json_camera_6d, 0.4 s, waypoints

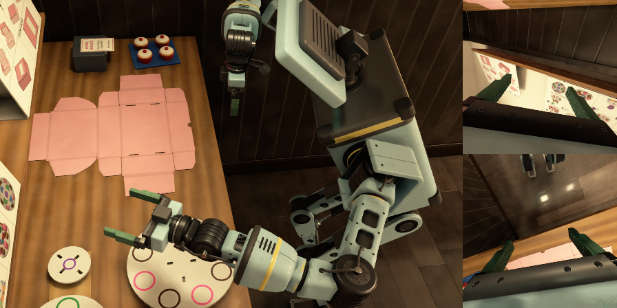R 6 -171 1561, -7 66 74, 3 75 -66, 110. L -241 129 1128, -95 -27 18, -31 64 -70, 110. Base. Camera 2092, 7 -66 -74
{"right": {"position": [0.006, -0.171, 1.561], "rotation": [0.997, 0.027, 0.070, 0.026, 0.747, -0.664], "gripper": 0.110}, "left": {"position": [-0.241, 0.129, 1.128], "rotation": [-0.073, 0.718, 0.692, -0.315, 0.642, -0.699], "gripper": 0.110}, "base": [0.000, 0.000, 0.000]}

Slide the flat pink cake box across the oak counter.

{"right": {"position": [0.006, -0.171, 1.561], "rotation": [0.997, 0.027, 0.070, 0.026, 0.747, -0.664], "gripper": 0.110}, "left": {"position": [-0.245, 0.130, 1.131], "rotation": [0.001, 0.665, 0.747, -0.317, 0.709, -0.630], "gripper": 0.110}, "base": [0.000, 0.000, 0.000]}
